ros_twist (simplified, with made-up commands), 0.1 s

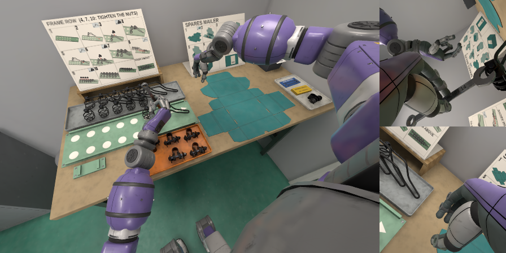R 589 -355 172, -1 0 -100, 100 0 -1, 28, tips 15 25 125, 24 68 125, 6 69 125, -10 40 66. L 532 -111 184, 99 -11 9, 13 96 -25, 7, tips 14 -37 125, 22 -59 126, 4 -60 126, -10 -41 66. Base. Head -30 55. Camera 134 -37 558, 50 -29 -82, -50 -87 0

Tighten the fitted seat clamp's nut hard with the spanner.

right_twist: {linear: {x: 0.000, y: 0.000, z: 0.000}, angular: {x: 0.00, y: 0.00, z: 0.00}}
right_gripper: {position: 0.029}
right_thumb: {thumb_x: 0.000, thumb_y: 0.000, thumb_z: 0.000}
right_index: {index_x: 0.000, index_y: 0.000, index_z: 0.000}
right_middle: {middle_x: 0.000, middle_y: 0.000, middle_z: 0.000}
right_ring: {ring_x: 0.000, ring_y: 0.000, ring_z: 0.000}
left_twist: {linear: {x: 0.001, y: -0.016, z: -0.033}, angular: {x: 0.03, y: 0.01, z: 0.02}}
left_gripper: {position: 0.000}
left_thumb: {thumb_x: 0.000, thumb_y: 0.000, thumb_z: 0.000}
left_index: {index_x: 0.000, index_y: 0.000, index_z: 0.000}
left_middle: {middle_x: 0.000, middle_y: 0.000, middle_z: 0.000}
left_ring: {ring_x: 0.000, ring_y: 0.000, ring_z: 0.000}
cmd_vel: {linear: {x: 0.000, y: 0.000}, angular: {z: 0.00}}
head: {pan: 0.00, tilt: 0.00}
